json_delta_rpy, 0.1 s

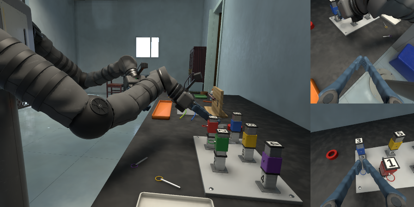R 743 -105 902, 75 -29 -59, -36 -93 0, 4. L 526 81 923, 24 -67 -71, -94 -34 0, 0. Camera 359 -707 1103, 25 95 -20, 97 -25 2

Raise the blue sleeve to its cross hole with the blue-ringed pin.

{"right": {"position": {"x": 0.8, "y": -0.5, "z": -0.1}, "grip": 0.00}}
